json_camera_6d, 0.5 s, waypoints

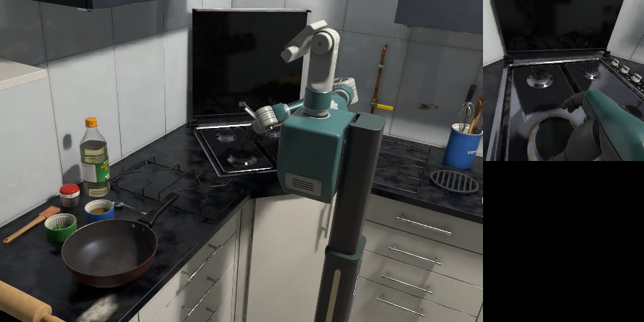R 11 -75 1871, -51 69 52, 31 -41 86, 87, tips 15 -4 124, 23 97 126, 6 100 126, -10 40 66, -21 39 59. Base. Camera 1751, 6 -89 -45
{"arm": {"position": [0.011, -0.075, 1.871], "rotation": [-0.801, -0.598, 0.003, 0.312, -0.413, 0.856], "gripper": 0.087, "thumb": [0.015, -0.004, 0.124], "index": [0.023, 0.097, 0.126], "middle": [0.006, 0.100, 0.126], "ring": [-0.010, 0.040, 0.066], "little": [-0.021, 0.039, 0.059]}, "base": [0.000, 0.000, 0.000]}

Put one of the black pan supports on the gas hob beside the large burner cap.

{"arm": {"position": [-0.027, -0.085, 1.815], "rotation": [-0.857, -0.434, -0.277, -0.039, -0.482, 0.876], "gripper": 0.082, "thumb": [0.015, 0.001, 0.125], "index": [0.023, 0.097, 0.125], "middle": [0.006, 0.097, 0.125], "ring": [-0.010, 0.040, 0.067], "little": [-0.021, 0.040, 0.058]}, "base": [0.000, 0.000, 0.000]}
